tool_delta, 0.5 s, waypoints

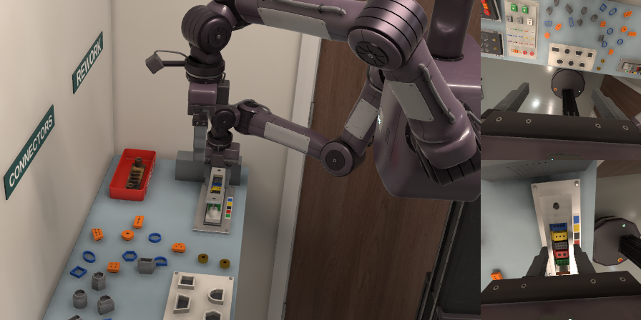R 11 1049 1657, 0 100 0, 100 0 -7, 43. L -27 617 1120, 0 100 0, 1 0 100, 110. Base. Camera 1138, 4 51 86, 100 -7 0

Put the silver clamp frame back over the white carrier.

R499500506500500500490 L500500500 B500500500
